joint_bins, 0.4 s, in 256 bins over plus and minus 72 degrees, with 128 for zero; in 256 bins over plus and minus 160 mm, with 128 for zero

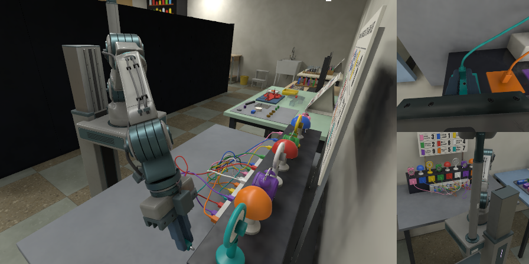R joints 45 55 0 63 17 44 -43, 610 -485 142, 37 -8 -93, 21 98 0, 12. Torso joints 544. Camera 729 -751 526, -32 85 -42, 93 37 4

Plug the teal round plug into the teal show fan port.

127 132 128 120 128 130 130 0 128
